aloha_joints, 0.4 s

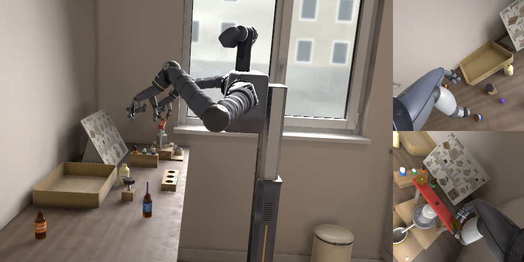R joints 91 99 -101 96 106 -47 -30, 438 -540 217, 0 -1 -100, 94 33 0, 20, tips 13 28 124, 23 63 125, 6 62 125, -10 40 59, -21 40 54. L joints 67 69 -42 127 70 -93 49, 469 290 374, -1 0 -100, -100 0 1, 73, tips 15 -3 125, 24 -91 126, 7 -91 125, -10 -40 66, -22 -39 60. Torso joints 829. Base. Camera 298 1838 682, -3 -98 -22, -100 1 6
[1.173, 1.203, -0.738, 2.216, 1.217, -1.623, 0.860, 0.76, 0.015, -0.003, 0.125, 0.024, -0.091, 0.126, 0.007, -0.091, 0.125, -0.010, -0.040, 0.066, -0.022, -0.039, 0.060, 1.596, 1.722, -1.763, 1.678, 1.851, -0.819, -0.521, 0.21, 0.013, 0.028, 0.124, 0.023, 0.063, 0.125, 0.006, 0.062, 0.125, -0.010, 0.040, 0.059, -0.021, 0.040, 0.054, 0.829, 0.000, 0.000, 0.000]

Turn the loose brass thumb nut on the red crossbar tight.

[1.172, 1.206, -0.737, 2.218, 1.217, -1.621, 0.860, 0.77, 0.015, -0.002, 0.125, 0.024, -0.091, 0.126, 0.007, -0.091, 0.125, -0.010, -0.040, 0.066, -0.021, -0.039, 0.059, 1.505, 1.757, -1.693, 1.906, 1.194, -0.816, 0.548, 0.05, 0.018, 0.056, 0.113, 0.021, 0.048, 0.120, 0.005, 0.048, 0.118, -0.010, 0.042, 0.057, -0.021, 0.041, 0.052, 0.829, 0.000, 0.000, 0.000]
